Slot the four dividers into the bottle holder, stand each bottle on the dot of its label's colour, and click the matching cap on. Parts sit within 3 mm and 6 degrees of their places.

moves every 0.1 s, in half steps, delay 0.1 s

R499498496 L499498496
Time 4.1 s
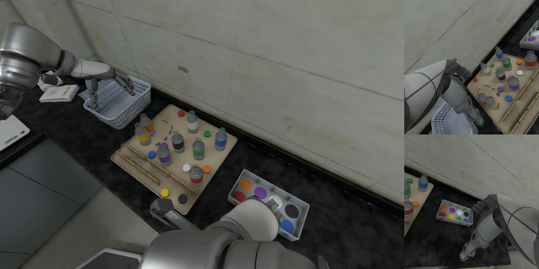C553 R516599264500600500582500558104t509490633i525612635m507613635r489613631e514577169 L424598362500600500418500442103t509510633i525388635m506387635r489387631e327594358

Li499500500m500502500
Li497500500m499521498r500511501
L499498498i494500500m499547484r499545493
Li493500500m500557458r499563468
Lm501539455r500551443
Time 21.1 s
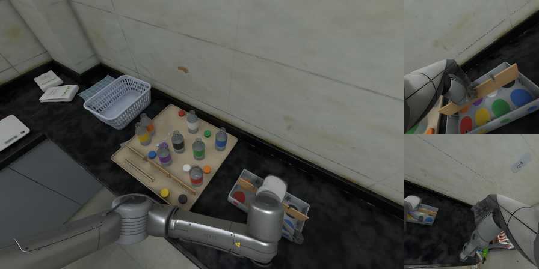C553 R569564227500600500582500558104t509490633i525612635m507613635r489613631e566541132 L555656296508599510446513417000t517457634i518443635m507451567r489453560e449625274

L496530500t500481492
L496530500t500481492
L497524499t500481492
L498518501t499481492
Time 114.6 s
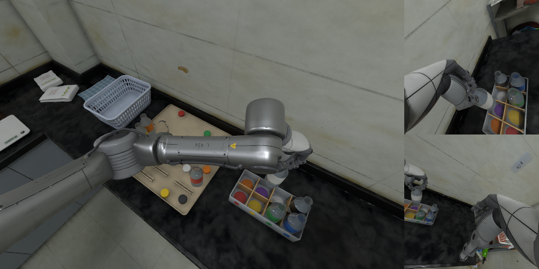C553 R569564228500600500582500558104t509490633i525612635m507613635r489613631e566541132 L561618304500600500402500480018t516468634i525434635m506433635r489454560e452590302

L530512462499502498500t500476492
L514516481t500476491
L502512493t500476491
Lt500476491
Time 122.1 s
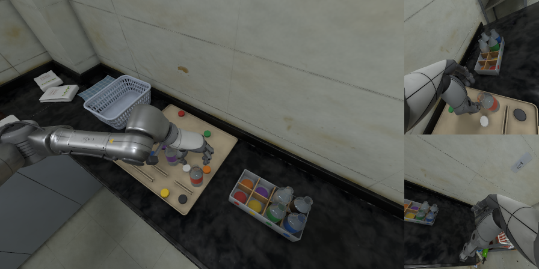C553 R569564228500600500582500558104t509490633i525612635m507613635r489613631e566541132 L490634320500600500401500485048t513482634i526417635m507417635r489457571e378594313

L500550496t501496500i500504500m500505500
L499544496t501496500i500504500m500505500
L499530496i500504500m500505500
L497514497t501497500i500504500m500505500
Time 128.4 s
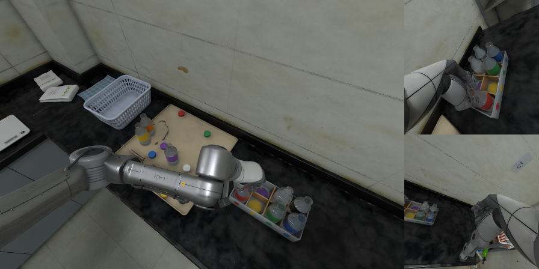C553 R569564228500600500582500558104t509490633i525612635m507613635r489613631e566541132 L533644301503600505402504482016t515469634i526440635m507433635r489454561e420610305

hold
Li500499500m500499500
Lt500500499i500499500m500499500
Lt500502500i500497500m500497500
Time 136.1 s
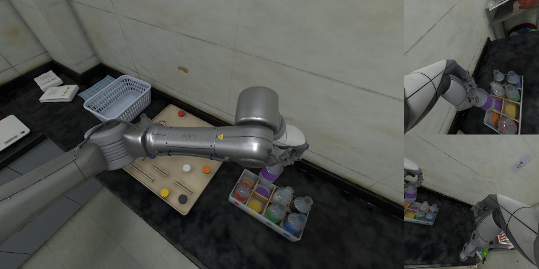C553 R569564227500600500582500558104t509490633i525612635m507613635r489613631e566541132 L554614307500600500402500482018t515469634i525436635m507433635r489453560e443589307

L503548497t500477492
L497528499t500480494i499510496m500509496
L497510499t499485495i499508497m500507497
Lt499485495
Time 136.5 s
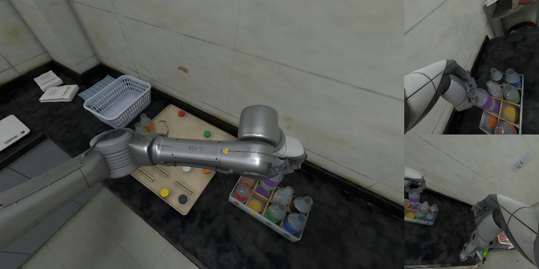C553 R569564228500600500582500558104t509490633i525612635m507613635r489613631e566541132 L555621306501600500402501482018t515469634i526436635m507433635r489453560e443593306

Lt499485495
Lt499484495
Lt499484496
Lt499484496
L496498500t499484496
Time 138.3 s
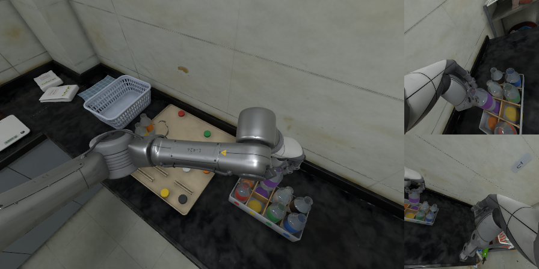C553 R569564228500600500582500558104t509490633i525612635m507613635r489613631e566541132 L554622306501600500402501482018t515469634i526436635m507433635r489453560e442594306

L501516502t498487496
L498530501501500502500t498488497
L497538499t498489497i498505498m500505498
L497542499t498489497
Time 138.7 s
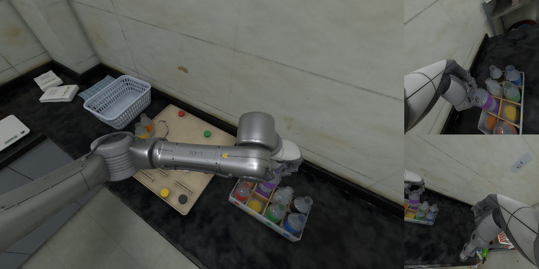C553 R569564228500600500582500558104t509490633i525612635m507613635r489613631e566541132 L555628307500600500402500482018t515469634i526436635m506433635r489453560e442596304

L497540499t498489497
L497542499t498489497
L497544499t497489497
L497542497t497489497
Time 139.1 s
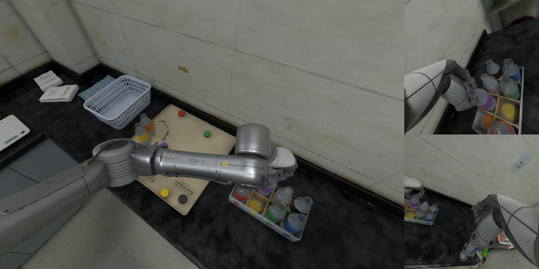C553 R569564228500600500582500558104t509490633i525612635m507613635r489613631e566541132 L555638307500600500402500482019t515469634i525435635m506433635r489453560e442601302

L497536497t497489497
L497526499t497490497
L497518499t497490497
Lt497489497i500505499
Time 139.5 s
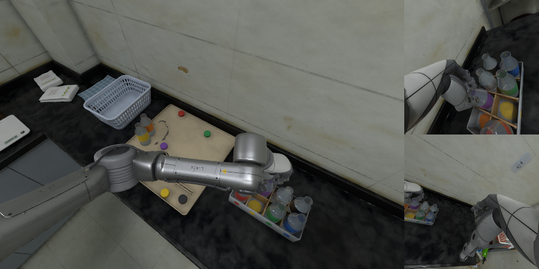C553 R569564228500600500582500558104t509490633i525612635m507613635r489613631e566541132 L554645306500600500402500482019t515470634i525435635m506433635r489453560e441604301

Lt497489497
L497500499t497489497
Lt497489497
Lt497492498i499503499m500503499
Lt499497500i500501500m500501500
L497502499t500501500i500499500m500499500
L497500499
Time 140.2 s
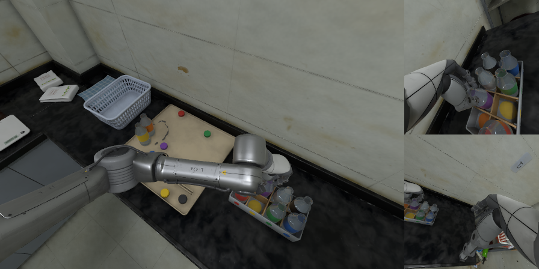C553 R569564228500600500582500558104t509490633i525612635m507613635r489613631e566541132 L554645306501600500402501482020t515471634i526435635m506433635r489453560e441604301

L499498498i500499500m500499500
Lt500501500i500499500m500499500
Lt500503500i500497500m500497500
Lt499506500i500491500m500492500r500501503
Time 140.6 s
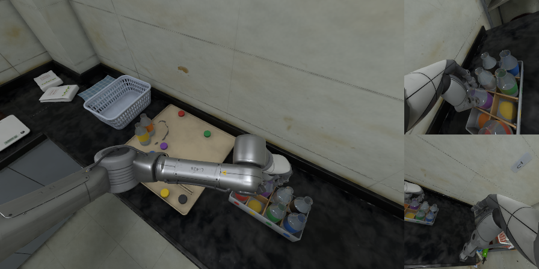C553 R569564228500600500582500558104t509490633i525612635m507613635r489613631e566541132 L554645306500600500402500482023t515472634i527434635m506431635r489453560e441604300

Lt499509500i500487500m500489500r500503506
Lt498510500i499486500m500488500r500503507
L497496499i499490500r500502507
L497482499t499503500m501496500
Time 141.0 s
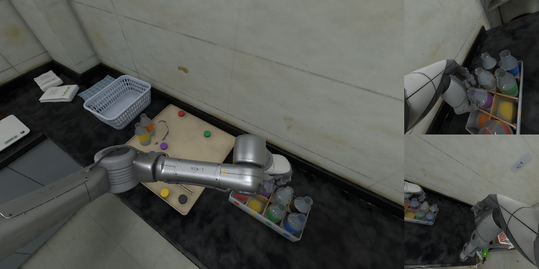C553 R569564228500600500582500558104t509490633i525612635m507613635r489613631e566541132 L554645306500600500402500482047t513482634i526419635m506418635r489456567e441604301

L497464499r500500503
L494440502t500499500m500499500
L489422504e503460523
L478406509
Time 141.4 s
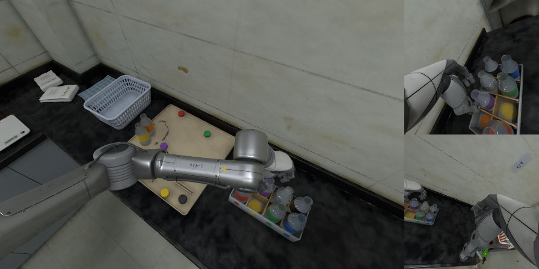C553 R569564228500600500582500558104t509490633i525612635m507613635r489613631e566541132 L554636307501600500402501482051t513483634i526415635m507416635r489457571e441599304

L464400517
L448402525498502501500
L435412532
L423426539498504501500
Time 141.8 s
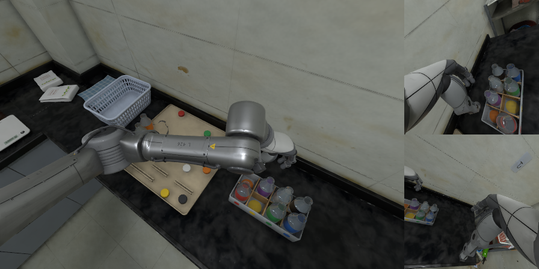C553 R569564227500600500582500558104t509490633i525612635m507613635r489613631e566541132 L545616311501600500402501482051t513483634i526415635m506415635r489456571e433590312

L414438543
L406450546498506501500
L403460547499508503500
L400470550499510503500
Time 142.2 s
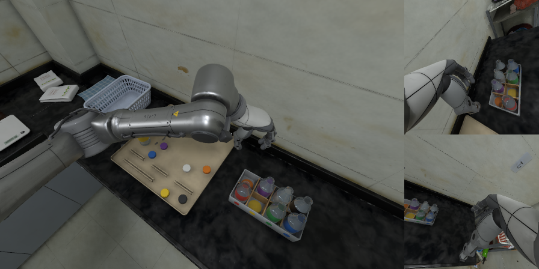C553 R569564228500600500582500558104t509490633i525612635m507613635r489613631e566541132 L524602321501600500401501487051t513483634i526415635m506415635r489456571e416584318

L398476551499512503500
L398480551498514501500
L398484551500518500500
L398490551501520502500
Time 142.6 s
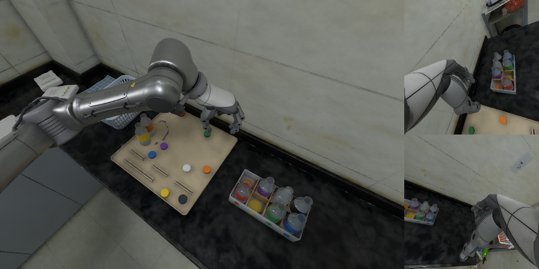C553 R569564228500600500582500558104t509490633i525612635m507613635r489613631e566541132 L506599331501600500400501495051t513483634i526415635m506415635r489456571e395578321

L398494551499522503500
L398496551499524503500
L396498552499526503500
L396500552498528501500
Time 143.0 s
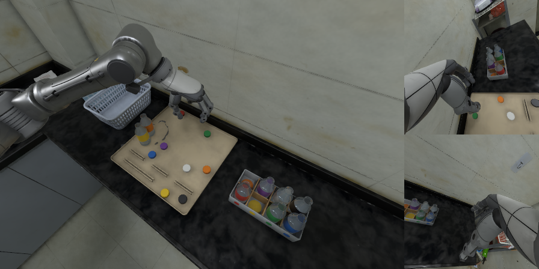C553 R568564228500600500582500558104t509490633i525612635m507613635r489613631e566541132 L484598342501600500401501513051t513483634i526415635m506415635r489456571e377572319

L398504551498530501500
L400510550501532502500
L400514550501532502500
L399522549499530503500
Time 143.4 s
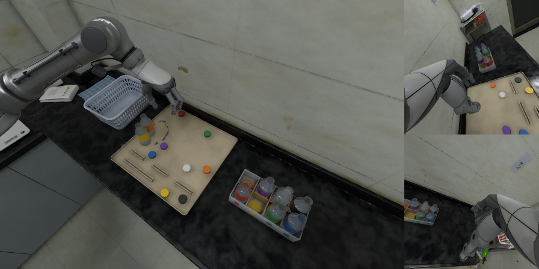C553 R568564228500600500582500558104t509490633i525612635m507613635r489613631e566541132 L462599353501600500406501535051t513483634i526415635m506415635r489456571e368568317

L401528548499530503500
L404540546501528502500
L409554542501524502500
L420568536501520504500
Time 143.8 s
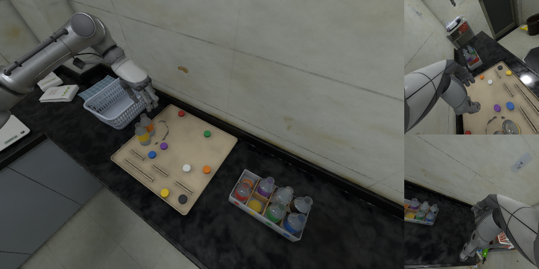C553 R568564228500600500582500558104t509490633i525612635m507613635r489613631e566541132 L441607364501600500416501554051t513483634i526415635m506415635r489456571e365570316

L433580531501516504500
L454582520501510502500
L472578511499506503500
L484560504e514522499
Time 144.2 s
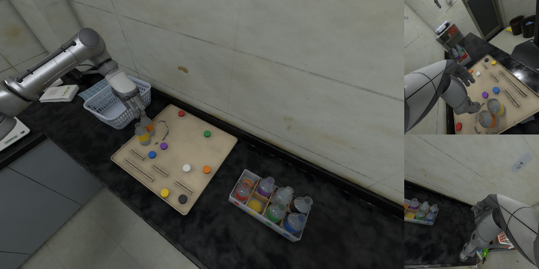C553 R568564228500600500582500558104t509490633i525612635m507613635r489613631e566541132 L429623370501600500422501562051t513483634i526415635m506415635r489456571e366577315

L493538498
L497516497503500501500
L499504496
hold
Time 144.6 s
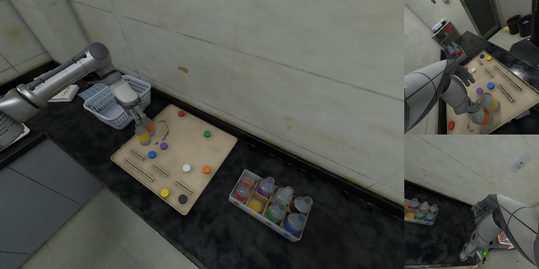C553 R569564228500600500582500558104t509490633i525612635m507613635r489613631e566541132 L428631370500600500422500563051t513483634i526415635m506415635r489456571e367578315

hold
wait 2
L500498496
L502496495
hold
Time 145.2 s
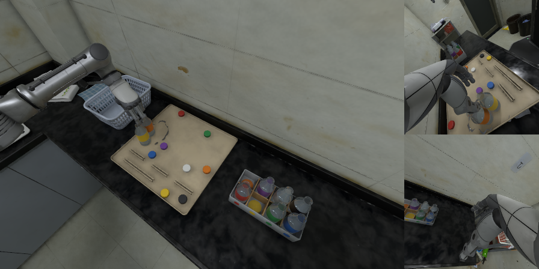C553 R568564228500600500582500558104t509490633i525612635m507613635r489613631e566541132 L428631370500600500422500563051t513483634i526415635m506415635r489456571e367578315

hold
L499498496
hold
L499504496t501497500i500503500m500503500
L499516496t501495500i500505500m500504500
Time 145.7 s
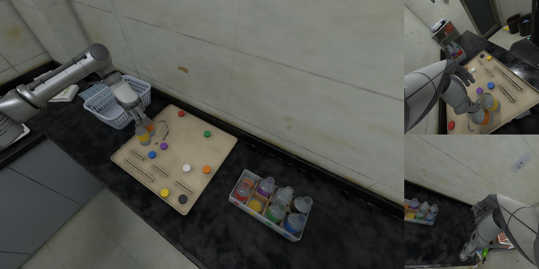C553 R568564228500600500582500558104t509490633i525612635m507613635r489613631e566541132 L428631370500600500422500563050t513482634i525416635m506416635r489456571e367578315

L496532495i500505500m500504500
L496546495t501496500i500505500m500504500
L496546495t501496500i500505500m500504500
L499536496i500505500m500504500
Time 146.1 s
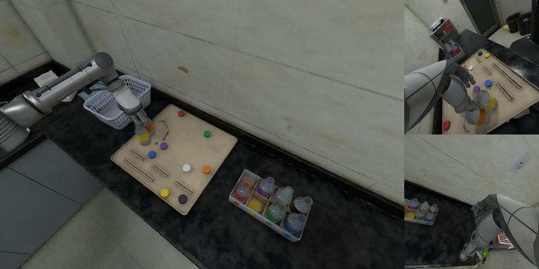C553 R568564228500600500582500558104t509490633i525612635m507613635r489613631e566541132 L428640370500600500422500563038t514477634i525423635m506422635r489456571e368583314

L500520496t501497500i500505500m500504500
Lt501497500i500505500m500504500
L499498496t501496500i500505500m500504500
Li500505500m500504500
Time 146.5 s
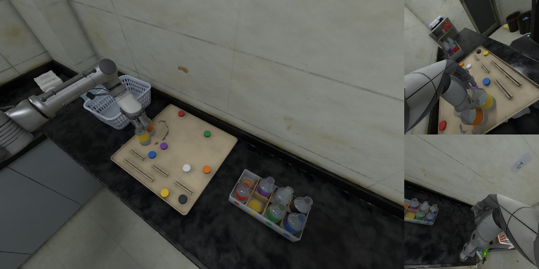C553 R569564228500600500582500558104t509490633i525612635m507613635r489613631e566541132 L428643370500600500422500563028t515473634i526430635m506427635r489456571e368584313

Lt501496500i500505500m500504500
Li500505500m500504500
Lt501496500i500505500m500504500
Lt500501500i500500499m500504500
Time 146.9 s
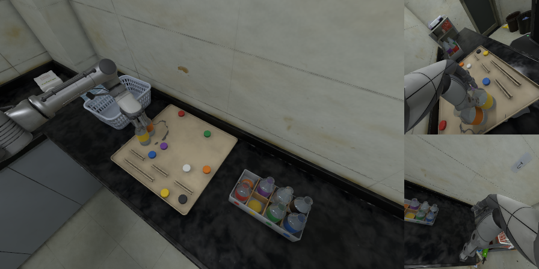C553 R569564228500600500582500558104t509490633i525612635m507613635r489613631e566541132 L428643370500600500422500563021t515470634i526435636m506432635r489456571e368584313

Lt501491498i499504499m500503499r500500499
Lt502481494i498508497m500506497r500500497
Lt502480494i499509497
Lt501483495m500507497r500500497
Lt501483495i498510497m500509496r500500497
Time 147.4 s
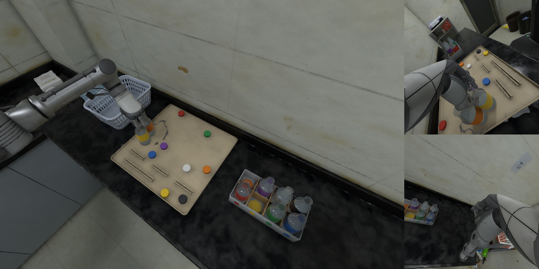C553 R568564228500600500582500558104t509490633i525612635m507613635r489613631e566541132 L428643370500600500422500563018t516468633i526435635m506432635r489456568e368584313

Lt501483495r500500497
Lt501482495r500500497
Lt501481495r500499497
L501494497t501481494r500499497
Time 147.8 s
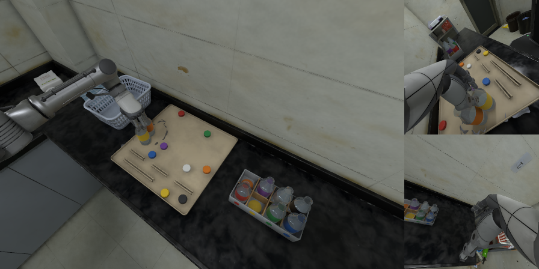C553 R568564228500600500582500558104t509490633i525612635m507613635r489613631e566541132 L428643370500600500422500563018t516468634i525436635m507432635r489456564e368584313

L500482496t501480494i498510497m500509497
L505468491t502480493i498511496m500510496r500499498
L522456480t502479493
L543450468t502479493r500499499
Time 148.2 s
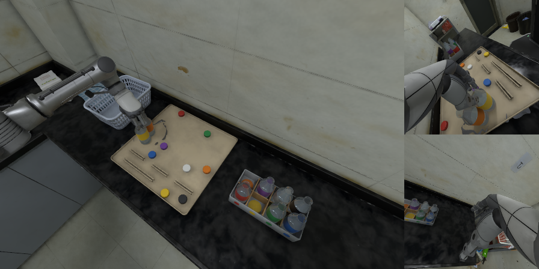C553 R568564228500600500582500558104t509490633i525612635m507613635r489613631e566541132 L430638368500600500422500563018t516468634i526436635m507432635r489455561e367582314

L562450456500498500500t502479493m499511496r499499499
L574454449t502476492i498512496m499512495
L581458444499496498500t502476492e516496507
L584460441499494498500t502476492
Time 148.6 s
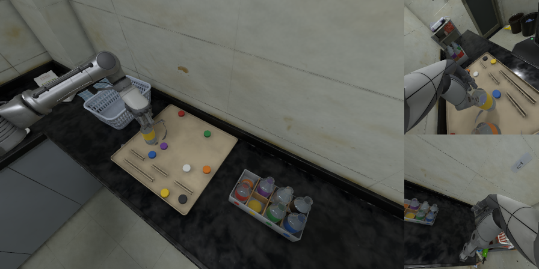C553 R569564228500600500582500558104t509490633i525612635m507613635r489613631e566541132 L443629360499600501421499562017t516468634i526436635m506432635r489454560e368581314

L584462441499492498500t502476492
L586466440499492498500t502476492
L586468440499490498500t502476492
L586470440499488498500t502476492
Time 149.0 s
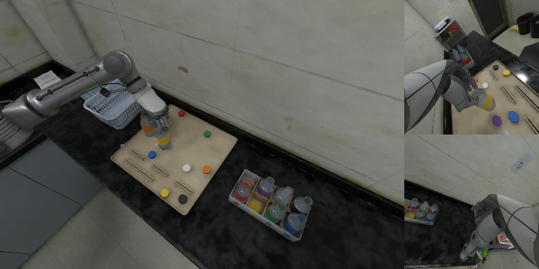C553 R568564228500600500582500558104t509490633i525612635m507613635r489613631e566541132 L462622348499600500418499557017t516468634i526436635m506432635r488454560e373581316

L586470440499484498500t502476492
L586470440499482498500t502476492
L586470440499480498500t502476492
L586472440499480498500t502476492
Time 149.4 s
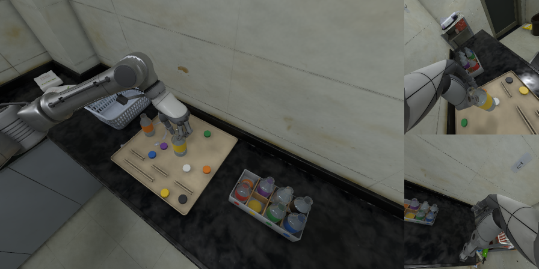C553 R569564228500600500582500558104t509490633i525612635m507613635r489613631e566541132 L480616336499600500412499547017t516468634i526436635m506432635r488454560e383583318

L586474440501478497500t501476492
L588474439501474497500t501476492
L588474439499472498500t501476492
L588476439501472497500t501476492
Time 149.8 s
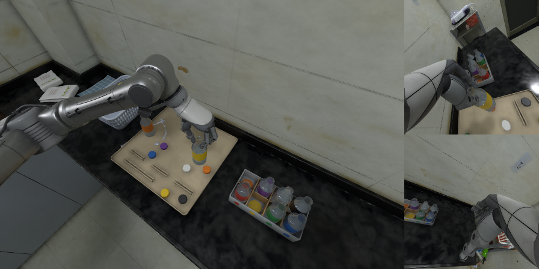C553 R569564228500600500582500558104t509490633i525612635m507613635r489613631e566541132 L499611323499600500405499531017t516467634i526436635m506432635r488454560e396585319

L588478439501470497500t501476492
L588480439501470497500t501476492
L588484439501470497500t501476492
L588488439501470497500t501476492
